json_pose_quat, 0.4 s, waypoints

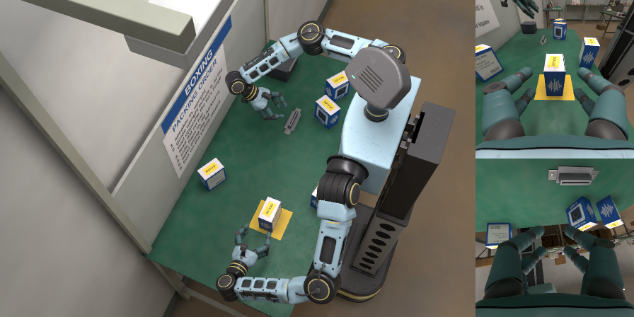R 399 -130 181, -67 -20 -71, 12 -98 16, 29, tips 19 -23 132, 19 22 131, -19 23 131, -19 -23 131. L 290 335 134, 0 -97 -26, -100 0 0, 64, tips 19 40 131, 19 -40 131, -19 -40 131, -19 40 131. Base. Camera 11 802 1690, 26 -40 -88, -90 -42 -8
{"right": {"position": [0.399, -0.130, 0.181], "rotation": [0.097, 0.925, 0.028, -0.366], "gripper": 0.029, "thumb": [0.019, -0.023, 0.132], "index": [0.019, 0.022, 0.131], "middle": [-0.019, 0.023, 0.131], "ring": [-0.019, -0.023, 0.131]}, "left": {"position": [0.290, 0.335, 0.134], "rotation": [0.429, 0.560, -0.563, 0.430], "gripper": 0.064, "thumb": [0.019, 0.040, 0.131], "index": [0.019, -0.040, 0.131], "middle": [-0.019, -0.040, 0.131], "ring": [-0.019, 0.040, 0.131]}, "base": [0.000, 0.000, 0.000]}

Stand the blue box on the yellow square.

{"right": {"position": [0.399, -0.129, 0.181], "index": [0.019, 0.023, 0.131], "middle": [-0.019, 0.022, 0.131]}, "left": {"position": [0.290, 0.336, 0.139], "rotation": [0.432, 0.559, -0.562, 0.431], "gripper": 0.065, "thumb": [0.019, 0.041, 0.131], "middle": [-0.019, -0.041, 0.131], "ring": [-0.019, 0.041, 0.131]}}
